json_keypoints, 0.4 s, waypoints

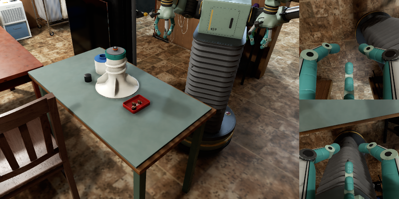R 390 -278 1047, 0 0 -100, -91 -40 0, 42, tips 0 -29 147, 25 15 147, -25 14 147. L 379 201 1073, 0 0 -100, -3 -100 0, 42, tips 0 29 147, 25 -14 147, -25 -15 146. Base. Camera 1604 37 1550, -76 -24 -61, -32 95 3
{"right": {"points": [389.6, -277.7, 1167.5, 417.9, -265.0, 1047.5, 361.2, -290.0, 1047.5], "thumb": [0.0, -28.8, 146.7], "index": [25.1, 14.9, 146.8], "middle": [-25.2, 14.3, 147.1]}, "left": {"points": [379.4, 200.6, 1192.5, 378.2, 169.6, 1072.5, 379.9, 231.6, 1072.5], "thumb": [0.0, 29.5, 146.7], "index": [25.0, -14.3, 146.6], "middle": [-24.8, -14.5, 146.4]}, "base": [0.0, 0.0, 0.000]}

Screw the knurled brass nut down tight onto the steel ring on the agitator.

{"right": {"points": [306.0, -367.3, 1056.9, 336.2, -362.4, 936.8, 275.0, -372.8, 937.1], "thumb": [0.0, -29.5, 146.8], "index": [25.9, 15.3, 146.4], "middle": [-25.1, 14.2, 147.1]}, "left": {"points": [379.6, 199.9, 1192.5, 378.2, 169.2, 1072.4, 380.0, 231.0, 1072.6], "index": [24.8, -14.0, 146.5], "middle": [-24.8, -14.6, 146.3]}, "base": [0.0, 0.1, 0.000]}
